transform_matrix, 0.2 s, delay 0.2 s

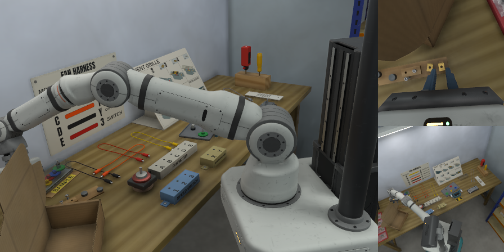R 714 -150 56, -18 33 -93, 87 49 1, 22. Base. Camera 336 718 650, -10 -90 -42, -99 14 -6
matrix: -0.455 0.872 -0.177 0.714 0.808 0.489 0.328 -0.150 0.373 0.006 -0.928 0.056; gripper: 0.022
base: 0.000 0.000 0.000

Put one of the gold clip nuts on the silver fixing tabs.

matrix: -0.512 0.838 -0.191 0.706 0.783 0.546 0.297 -0.135 0.353 0.003 -0.936 0.046
